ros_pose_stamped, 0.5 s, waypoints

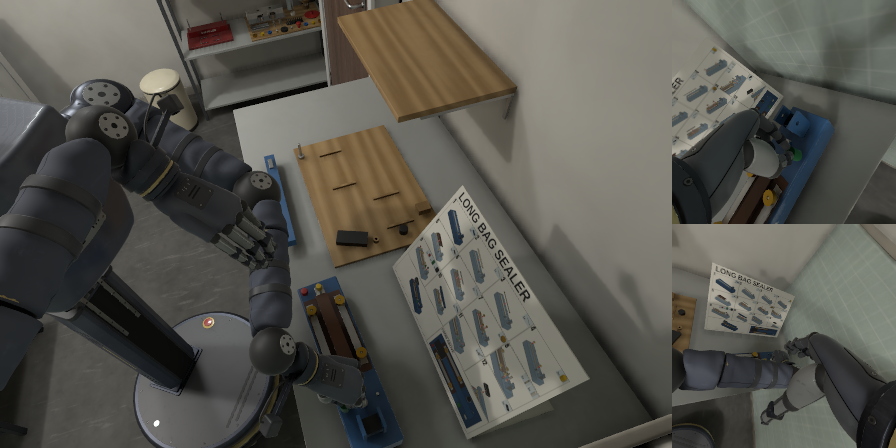R 440 29 438, 0 0 -100, 100 0 0, 96, tips 15 -12 123, 21 106 124, 4 106 125, -13 107 122, -28 104 102. L 625 -80 114, 0 0 -100, -99 -13 0, 0, tips 15 -38 123, 16 -56 123, 6 -44 71, -10 -40 62, -21 -39 56. Camera 728 -244 931, -24 55 -80, 95 30 -8
right_pose: {position: {x: 0.4401, y: 0.0286, z: 0.4379}, orientation: {x: -0.707, y: -0.707, z: 0.000, w: 0.000}}
right_gripper: {position: 0.0960}
right_thumb: {thumb_x: 0.0149, thumb_y: -0.0120, thumb_z: 0.1231}
right_index: {index_x: 0.0211, index_y: 0.1056, index_z: 0.1242}
right_middle: {middle_x: 0.0039, middle_y: 0.1063, middle_z: 0.1253}
right_ring: {ring_x: -0.0125, ring_y: 0.1067, ring_z: 0.1216}
right_little: {little_x: -0.0281, little_y: 0.1044, little_z: 0.1022}
left_pose: {position: {x: 0.6248, y: -0.0803, z: 0.1140}, orientation: {x: -0.752, y: 0.659, z: -0.002, w: 0.000}}
left_gripper: {position: 0.0000}
left_thumb: {thumb_x: 0.0147, thumb_y: -0.0384, thumb_z: 0.1227}
left_index: {index_x: 0.0164, index_y: -0.0555, index_z: 0.1234}
left_middle: {middle_x: 0.0061, middle_y: -0.0442, middle_z: 0.0710}
left_ring: {ring_x: -0.0099, ring_y: -0.0401, ring_z: 0.0623}
left_little: {little_x: -0.0208, little_y: -0.0394, little_z: 0.0565}

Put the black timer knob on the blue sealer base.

right_pose: {position: {x: 0.4401, y: 0.0289, z: 0.4386}, orientation: {x: -0.707, y: -0.707, z: 0.000, w: 0.000}}
left_pose: {position: {x: 0.6250, y: -0.0794, z: 0.1207}, orientation: {x: -0.752, y: 0.659, z: -0.002, w: 0.000}}
left_gripper: {position: 0.0152}
left_thumb: {thumb_x: 0.0147, thumb_y: -0.0249, thumb_z: 0.1245}
left_index: {index_x: 0.0150, index_y: -0.0682, index_z: 0.1253}
left_middle: {middle_x: 0.0061, middle_y: -0.0433, middle_z: 0.0744}
left_ring: {ring_x: -0.0100, ring_y: -0.0411, ring_z: 0.0647}
left_little: {little_x: -0.0212, little_y: -0.0395, little_z: 0.0593}
